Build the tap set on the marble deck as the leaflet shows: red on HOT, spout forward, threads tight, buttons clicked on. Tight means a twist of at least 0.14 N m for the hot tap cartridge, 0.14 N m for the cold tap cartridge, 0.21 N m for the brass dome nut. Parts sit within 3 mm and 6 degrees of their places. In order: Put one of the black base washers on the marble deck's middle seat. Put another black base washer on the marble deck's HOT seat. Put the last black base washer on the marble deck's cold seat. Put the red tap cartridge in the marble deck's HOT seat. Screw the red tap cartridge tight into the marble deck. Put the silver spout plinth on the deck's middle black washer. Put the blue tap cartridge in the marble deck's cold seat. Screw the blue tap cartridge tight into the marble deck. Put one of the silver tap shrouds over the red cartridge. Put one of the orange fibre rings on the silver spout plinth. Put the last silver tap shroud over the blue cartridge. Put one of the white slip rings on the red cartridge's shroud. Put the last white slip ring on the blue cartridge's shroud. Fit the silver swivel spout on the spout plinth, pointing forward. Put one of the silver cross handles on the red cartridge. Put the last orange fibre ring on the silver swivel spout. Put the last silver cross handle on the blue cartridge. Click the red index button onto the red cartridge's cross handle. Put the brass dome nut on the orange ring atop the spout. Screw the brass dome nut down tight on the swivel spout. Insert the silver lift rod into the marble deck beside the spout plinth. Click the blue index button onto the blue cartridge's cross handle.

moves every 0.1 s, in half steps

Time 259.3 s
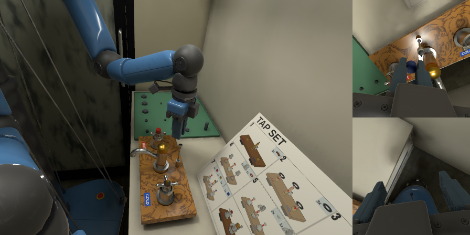C533 R473598259519597484434500425094e406567319 L506588354501600500452501412018e443552398

L483492401499516502500
L483490401500516500500
L482494403500514500500
L485512416498512499500
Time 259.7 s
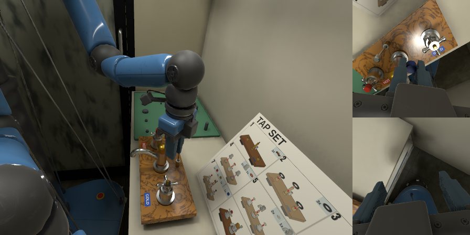C533 R473598259519597484434500425094e406567319 L503587334500600501443501418018e446544385

L489532432498510499500
L493544458
L498542485498502499500
L499526498
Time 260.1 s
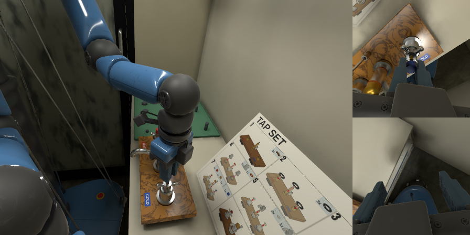C533 R473598259519597484434500425094e406567319 L501595321500600500438500422018e446540380

L499510502
hold
hold
L500508500
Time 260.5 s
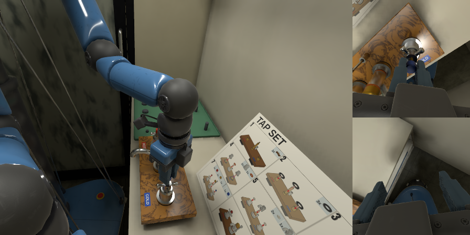C533 R473598259519597484434500425094e406567319 L501596322500600500438500422018e446540380

L500518500
L500520500
L502518501
L500518500
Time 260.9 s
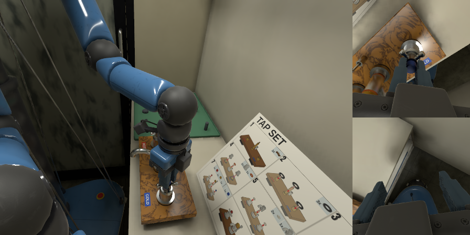C533 R473598259519597484434500425094e406567319 L501600321500600500438500422018e446540380

L500516500
L499516502
hold
L499510502
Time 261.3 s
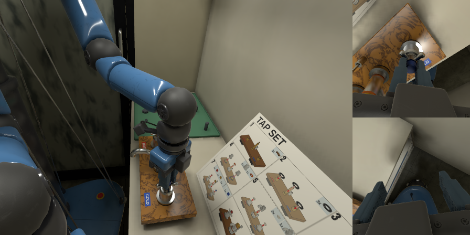C533 R473597260519597484434500425094e406567319 L501601321501600499438500421018e446540380

L499504502
L499500502
L499496502
hold
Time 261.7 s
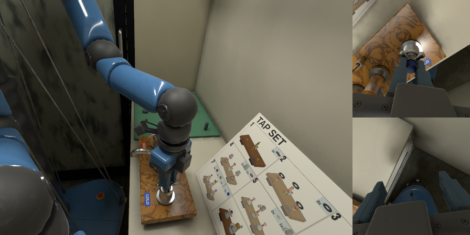C533 R473598259519597484434500425094e406568319 L501601321500600500438500422018e446540380

hold
L499498502
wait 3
L499498502500500500513
hold
hold
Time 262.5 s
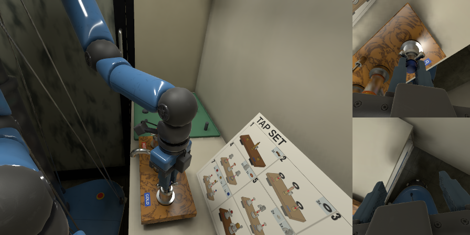C533 R473598259519597484434500425094e406567319 L501600321500600500438500421026e446540380

hold
L498500499
hold
hold
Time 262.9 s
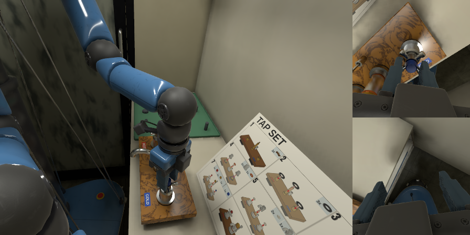C533 R473598259519597484434500425094e406567319 L501600322500600500438500421031e446541380

hold
hold
L500472500
L500446500
L488436497495506494500
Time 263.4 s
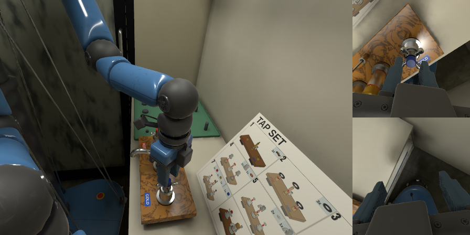C533 R473598259519597484434500425094e406567319 L501596321500600500438500421031e446540380

L474438497491510487540
L464454496486514483540
L458472494483518480540
L454480493481518480540
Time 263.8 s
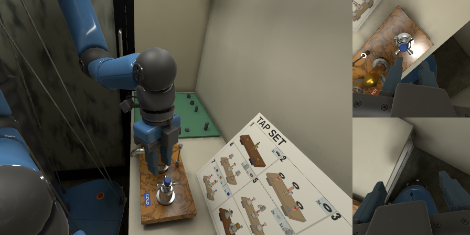C533 R473598259519597484434500425094e406567319 L494584320512599489430500428036e437549386

L454482493478518481540
L455482491478518481540
L457482492480516484529
L464484494485514487500
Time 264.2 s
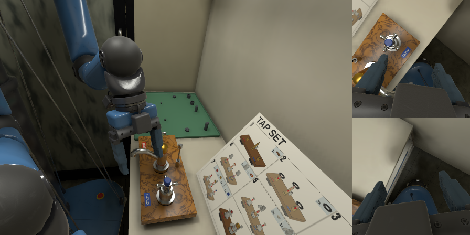C533 R473598259519597484434500425094e406567319 L484580318523593471421500438086e427558394

L474488495488510490500
hold
L498498499
hold
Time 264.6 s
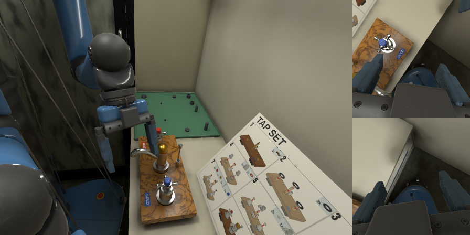C533 R473597259519597484434500425094e406567319 L480578318526590465419500442094e423560397

hold
hold
hold
hold
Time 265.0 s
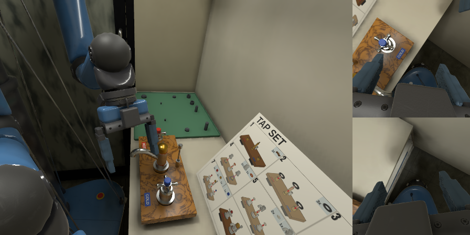C533 R473598259519597484434500425094e406567319 L480578318526590465419500442094e423560397

hold
hold
hold
hold
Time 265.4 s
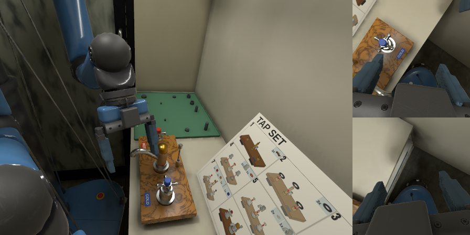C533 R473598259519597484434500425094e406567319 L480578318525590465419500442094e423560397

done
